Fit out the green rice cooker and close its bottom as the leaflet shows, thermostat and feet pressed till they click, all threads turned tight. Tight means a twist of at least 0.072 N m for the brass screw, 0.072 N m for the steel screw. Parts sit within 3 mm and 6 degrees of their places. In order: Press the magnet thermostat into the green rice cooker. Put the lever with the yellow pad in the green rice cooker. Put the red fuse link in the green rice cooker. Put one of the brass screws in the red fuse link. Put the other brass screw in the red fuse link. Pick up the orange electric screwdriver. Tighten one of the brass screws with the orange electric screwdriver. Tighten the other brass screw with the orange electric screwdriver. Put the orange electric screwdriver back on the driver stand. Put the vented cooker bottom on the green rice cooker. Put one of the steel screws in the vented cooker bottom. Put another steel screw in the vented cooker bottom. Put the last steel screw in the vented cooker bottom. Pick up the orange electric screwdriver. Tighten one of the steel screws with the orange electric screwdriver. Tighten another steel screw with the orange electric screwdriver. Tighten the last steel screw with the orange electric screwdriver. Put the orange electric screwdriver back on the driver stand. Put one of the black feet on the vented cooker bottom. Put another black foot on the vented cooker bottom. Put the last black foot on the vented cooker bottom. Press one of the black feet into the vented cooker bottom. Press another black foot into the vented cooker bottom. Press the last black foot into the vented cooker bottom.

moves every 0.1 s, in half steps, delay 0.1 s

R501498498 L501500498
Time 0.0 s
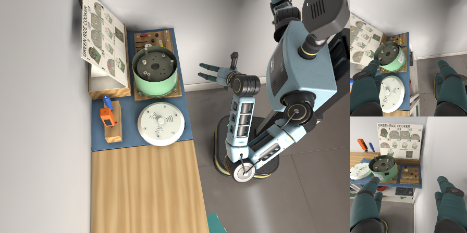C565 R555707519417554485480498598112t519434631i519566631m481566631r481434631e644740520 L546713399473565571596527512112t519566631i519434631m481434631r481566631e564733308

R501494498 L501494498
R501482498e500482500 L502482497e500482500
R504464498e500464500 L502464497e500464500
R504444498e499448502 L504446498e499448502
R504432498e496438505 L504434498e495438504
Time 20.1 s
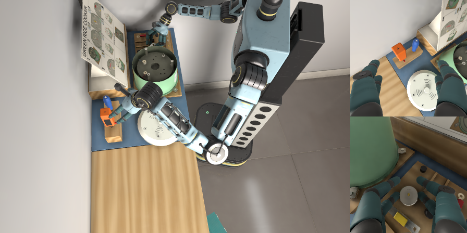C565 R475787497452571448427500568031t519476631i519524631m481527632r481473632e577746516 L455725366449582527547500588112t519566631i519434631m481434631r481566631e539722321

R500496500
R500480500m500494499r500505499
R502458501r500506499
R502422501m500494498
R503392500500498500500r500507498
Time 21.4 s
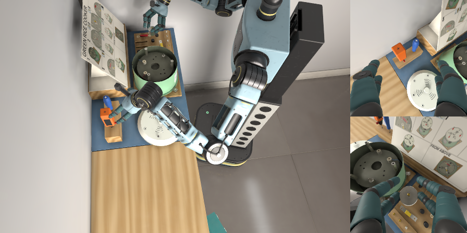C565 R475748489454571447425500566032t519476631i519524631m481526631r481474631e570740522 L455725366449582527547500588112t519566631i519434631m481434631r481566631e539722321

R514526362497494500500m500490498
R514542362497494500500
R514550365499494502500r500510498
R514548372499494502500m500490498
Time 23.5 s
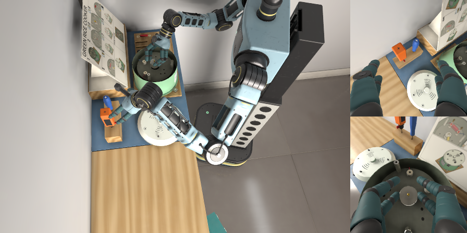C565 R479758446457571444421500561032t519476631i519524631m481526631r481474632e568747504 L455725366450582527547500588112t519566631i519434631m481434631r481566631e539722321

R503504502
R503508502499500502500
R504512501r500516495
R504514501m500485496
R504514501
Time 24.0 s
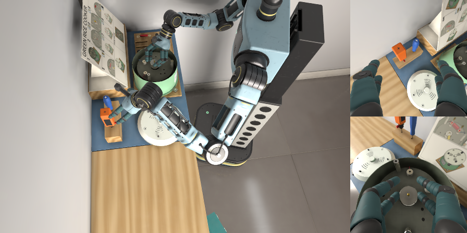C565 R479759446457571444421500561032t519476631i519524631m481526631r481474631e569747504 L455725366450582527547500588112t519566631i519434631m481434631r481566631e539722321

R503516502r500516495
R503514502r500517495
R503514502m500484496
R503512502
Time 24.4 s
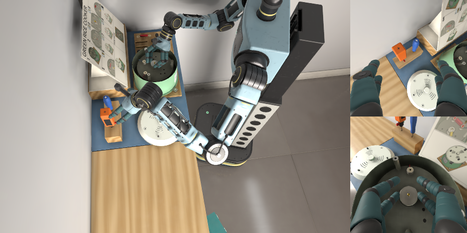C565 R479762446457571444421500561032t519476631i519524631m481526631r481474631e570748504 L455725366450582527547500588112t519566631i519434631m481434631r481566631e539722321

hold
R502504501
R502504501m500483496
Rr500518495
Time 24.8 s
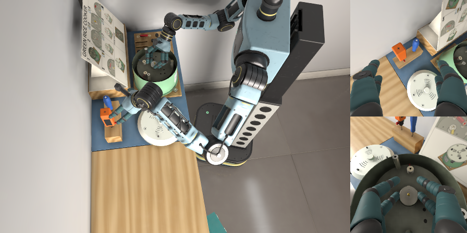C565 R479763446457571444421500561032t519476631i519524631m481526631r481474631e570748504 L456725366449582527547500588112t519566631i519434631m481434631r481566631e539722321

hold
Rm500483495
R502500501r500518494
Rr500519494
hold
Rm500482495
Rt500493500i500508500m500490497r500512496
Rt500489500i500512500m500495497r500507497
Rm500497498r500505497
Rm500498498r500503498
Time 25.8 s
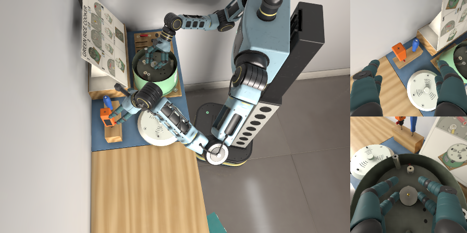C565 R479763445457571444421500561043t519470631i519529631m481526631r481474631e570748504 L455725366449582527547500588112t519566631i519434631m481434631r481566631e539722321

Rm500500499r500502498
Ri500501500m500501499r500500499
Rm500503500r500499500
Rm500504500r500498500
Rm500506501r500497501
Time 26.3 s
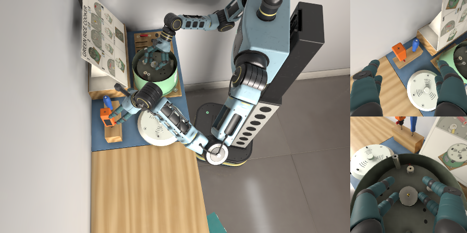C565 R479763445457571444421500561054t519465631i519535631m481528630r481472630e570748504 L455725366449582527547500588112t519566631i519434631m481434631r481566631e539722321

Rm500506501r500495501
Rm500505501r500494501
Rr500495501
hold
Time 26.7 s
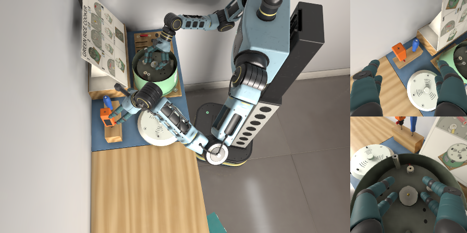C565 R479763446457571444421500561054t519465631i519535631m481534631r481467631e570748504 L455725366450582527547500588112t519566631i519434631m481434631r481566631e539722321

hold
R502482501r500499500
R503464507500502500500
R505444524500508500500
R508434547501516498500t500501500i500498500m500498500r500502500
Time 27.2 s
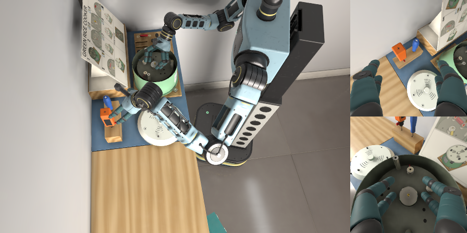C565 R479761446457571444421500561054t519465631i519535631m481535631r481465631e570748504 L455725366450582527547500588112t519566631i519434631m481434631r481566631e539722321

R510440581501526498500t500505499i500493499m500493499r500507499
R513454608502534497500t500501500i500499500m500499500r500501500
R514468627502540497500t500508499i500488498m500489498r500511498
R516476635504542495500t500500501i500499500m500499500r500501500
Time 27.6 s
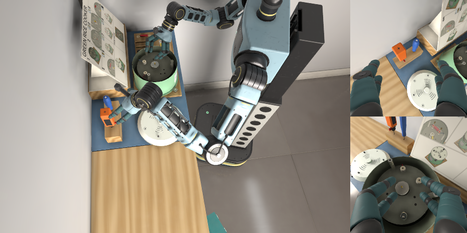C565 R480752456451572450428500570048t519468630i519532631m481531630r481468631e571747508 L455725366450582527547500588112t519566631i519434631m481434631r481566631e539722321

R517494636504544495500t500504500i500494500m500494500r500506500
R516516635504544495500t500499501i500502501m500502501r500498501
R514546624504542495500
R513576608504538495500
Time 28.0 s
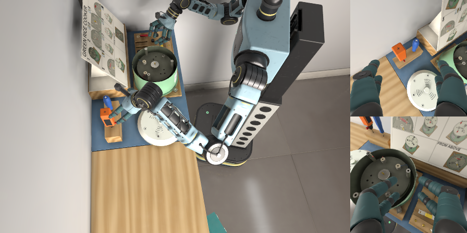C565 R482750477443573463446501584041t519470631i519527631m481527630r481473631e578747515 L455725366450582527547500588112t519566631i519434631m481434631r481566631e539722321

R512600593504536495500i500502500
R511614580502532497500
R511618570502528497500
R510614561504526498500
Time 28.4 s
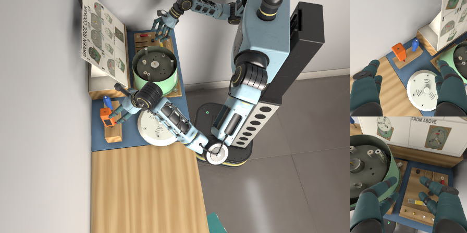C565 R483764493439575475464501593044t519470631i519530631m481529631r481471631e588748515 L455725366450582527547500588112t519566631i519434631m481434631r481566631e539722321

R508596550504522498500
R507574537504516498500
R505546524501510498500
hold
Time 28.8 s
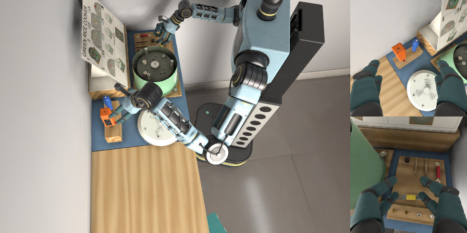C565 R484779501437576484475500597044t519470631i519530631m481529631r481471631e594749513 L455725366450582527547500588112t519566631i519434631m481434631r481566631e539722321

R504510505
hold
hold
hold
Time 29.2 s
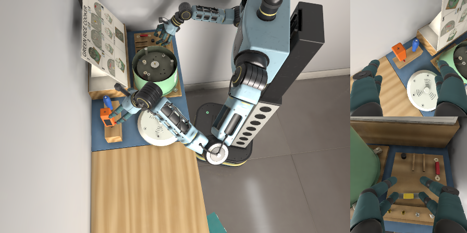C565 R484783503437577485478500597044t519469631i519530631m481529631r481471631e595749512 L455725366449582527547500588112t519566631i519434631m481434631r481566631e539722321

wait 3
R502516501
R502532501
R503546500502500501500
R503548500
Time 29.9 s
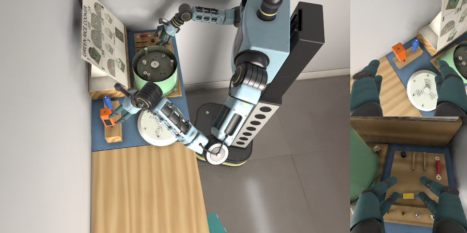C565 R484785503437577485478500597044t519470631i519530631m481529631r481471631e595749512 L455725366449582527547500588112t519566631i519434631m481434631r481566631e539722321

R503536500
hold
hold
R503502500t500507500i500494500m500494500r500506500
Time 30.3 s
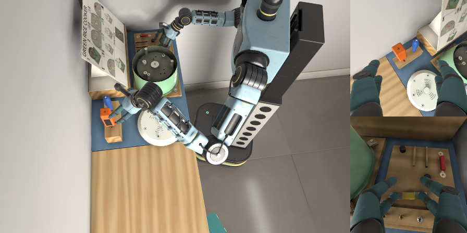C565 R484791503437576486478499597044t519469631i519530631m481529631r481471631e596750511 L455725366449582527547500588112t519566631i519434631m481434631r481566631e539722321

Rt500502500i500498500m500498500r500502500
Rt500506499i500492499m500492499r500508499
Rt500509497i500486496m500486496r500515496
Rt500512496i500482495m500483495r500518495
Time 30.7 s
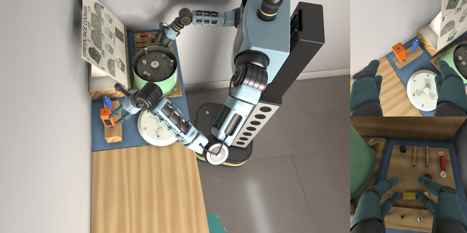C565 R484791503437576486478500597035t519474631i519525631m481525631r481474631e596750511 L455725366449582527547500588112t519566631i519434631m481434631r481566631e539722321

Rt500510498m500486496r500515496
Rt500507498i500490497m500486496r500514496
Rt500503499i500495499r500513496
Rt500501500i500498500
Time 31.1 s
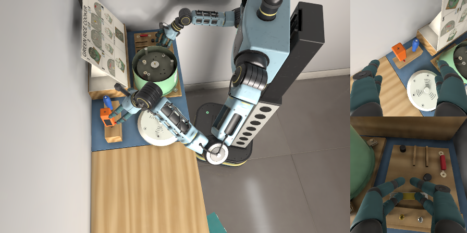C565 R484791503437576486478500597006t519487628i519509626m481520630r481481630e596750511 L455725366449582527547500588112t519566631i519434631m481434631r481566631e539722321

Rm500487496
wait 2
Re498494513
Re498488530
Re496482544
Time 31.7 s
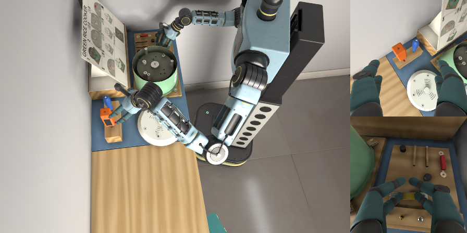C565 R484791503437577486478500597005t519487628i519508626m481520630r481481630e596750511 L455725366449582527547500588112t519566631i519434631m481434631r481566631e539722321

R502488501
R502470501
R502438494500504500500
R502408484500510500500
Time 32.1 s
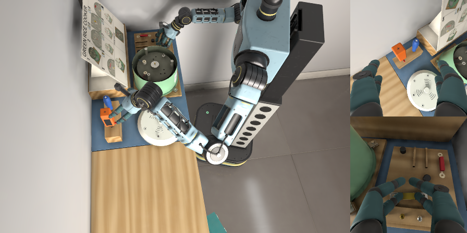C565 R484789503437576486478499597005t519487628i519508626m481520630r481481630e595747516 L455725366450582527547500588112t519566631i519434631m481434631r481566631e539722321

R501384468500518500500
R500372453500526500500
R499366443500534500500
R500362436500538500500
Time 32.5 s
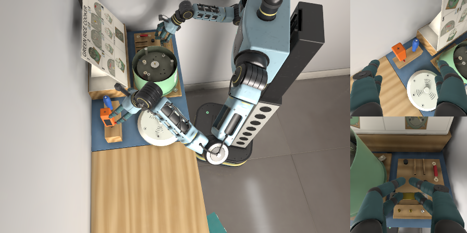C565 R484771498436577492487499599005t519487628i519508626m481520630r481481630e593748515 L455725366449582527547500588112t519566631i519434631m481434631r481566631e539722321

R498370427499542502500
R500382418499546502500
R499412410500550500500
R500444404500552500500e420498413
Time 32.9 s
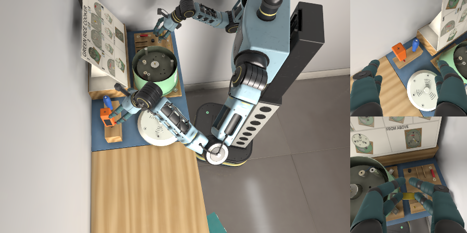C565 R484752487436577507510499600005t519487628i519508626m481520630r481481630e582751505 L455725366449582527547500589112t519566631i519434631m481434631r481566631e539722321

R500480398500552500500e436494411
R500508398499552502500e454492410
R500526398499552502500e464490410
R501534400499550502500e459484423
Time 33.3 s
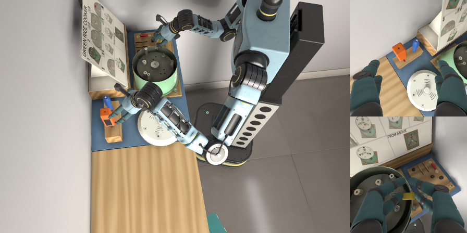C565 R483749471441577524538499593005t519487628i519508626m481520630r481481630e571751491 L455725366450582527547500589112t519566631i519434631m481434631r481566631e539722321

R502532412500544500500e455480446
R502526430502534501500e455478467
R501516454502524501500e466482483
Re479490492
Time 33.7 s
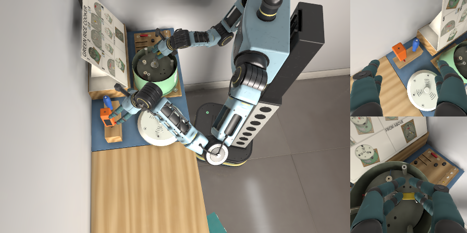C565 R483754458448576538558499581005t519487628i519508626m481520630r481481630e565748481 L455725366450582527547500589112t519566631i519434631m481434631r481566631e539722321

hold
hold
hold
hold
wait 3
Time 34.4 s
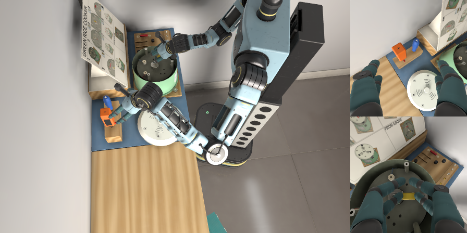C565 R483755456449576540561499579005t519487628i519508626m481520630r481481630e562747480 L455725366450582527547500588112t519566631i519434631m481434631r481566631e539722321

R503500502499500502500
R504500501502500504500
R506502502504500508500e515506496
R506502502508498513500
R507502500509498514500e526510494
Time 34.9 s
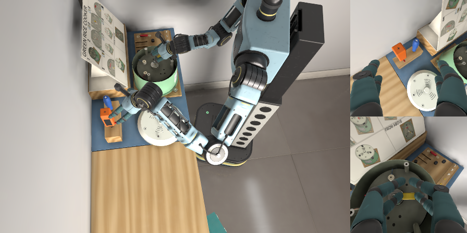C565 R484755456447575541561500579005t519487628i519508626m481520630r481481630e563747480 L455725366450582527547500588112t519566631i519434631m481434631r481566631e539722321

R506506502509500511500
R506510502506500509500e521508491
R504514501e517506493
R504514501e515506493
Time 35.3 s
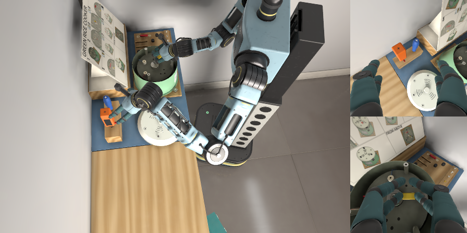C565 R484756456443569544561500579005t519487628i519508626m481520630r481481630e567749479 L455725366450582527547500588112t519566631i519434631m481434631r481566631e539722321

R503514502
R502514501
R502512501
hold
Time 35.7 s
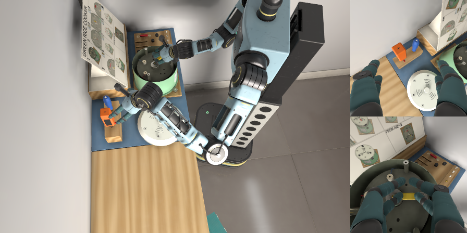C565 R484759456442569544561500579005t519487628i519508626m481520630r481481630e569749479 L455725366450582527547500588112t519566631i519434631m481434631r481566631e539722321

R503504502
hold
hold
R502498501
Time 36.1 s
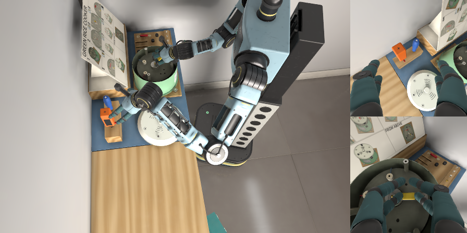C565 R484759456442569544561500579005t519487628i519508626m481520630r481480630e569750479 L455725366449582527547500588112t519566631i519434631m481434631r481566631e539722321

hold
hold
hold
hold
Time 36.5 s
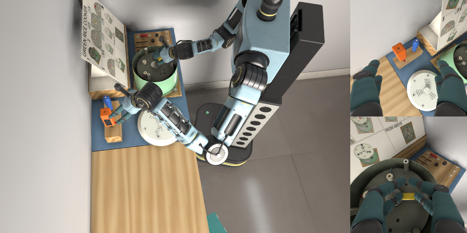C565 R484759456442569544561500579005t519487628i519508626m481520630r481480630e569750479 L455725366450582527547500588112t519566631i519434631m481434631r481566631e539722321

hold
R503500502
Rt500498500i500503501m500490497r500510497
Rt500494502i500509503m500497499r500503499
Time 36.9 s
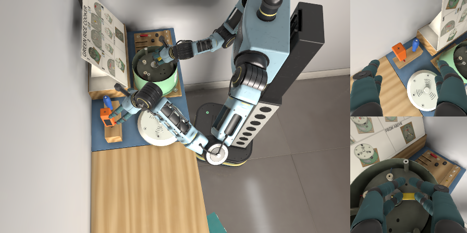C565 R484759456442569544561500579005t519487628i519508626m481520630r481480630e569750479 L455725366450582527547500588112t519566631i519434631m481434631r481566631e539722321

Rt500490503i500515504m500503501r500497501
Rt500491503i500514504m500504501r500496501
Rm500504501r500496501
Rm500504501r500496501
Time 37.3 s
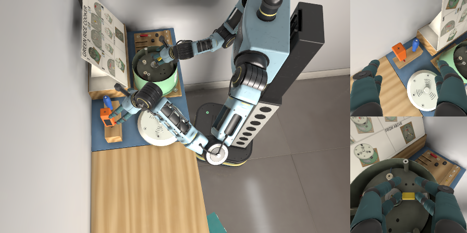C565 R484759456442569544561500579028t519477631i519521630m481522630r481478631e570750479 L455725366449582527547500588112t519566631i519434631m481434631r481566631e539722321

Rm500504501
hold
Rm500504501
hold
Rm500505501
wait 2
R500484503
R501466506t500501500i500499500r500499501e483494503
R492450529500492500500e489496505
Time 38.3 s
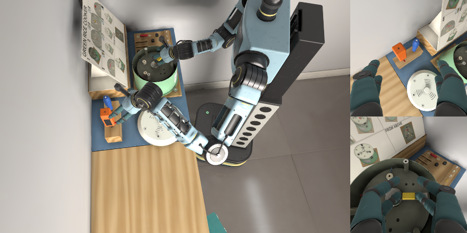C565 R484759456442569544561500579032t519476631i519524631m481523631r481475631e569750479 L455725366450582527547500588112t519566631i519434631m481434631r481566631e539722321

R479446559500484500500m500499500r500502500e504502505
R465452596501476498500i500499500m500496500e512506524
R458464620500472500500t500501500i500499500m500495499r500503499e510508547
R453480634500468500500i500499500e507506572
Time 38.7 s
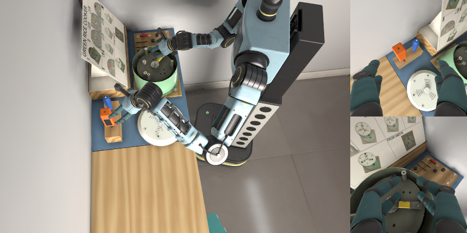C565 R481752463440570540555500583030t519477631i519523631m481526632r481476632e569750480 L455725366450582527547500588112t519566631i519434631m481434631r481566631e539722321

R451498640500468500500t500502500i500498500r500502500e508502585
R451522635500468500500t500504499i500495499m500494499r500506499e514500589
R453544629500470500500t500501500i500498500m500498500r500502500
R458566620500474500500
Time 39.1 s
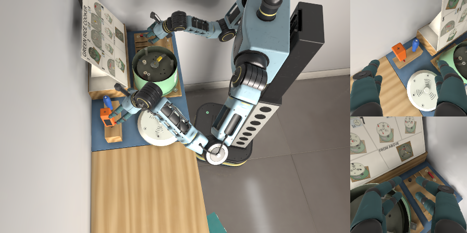C565 R473751483435570529540500592026t519479631i519521631m481522631r481479631e570750492 L455725366449582527547500588112t519566631i519434631m481434631r481566631e539722321

R461582615499476502500
R463592609499478502500
R464598607499480502500e517486565
R465600606500480500500
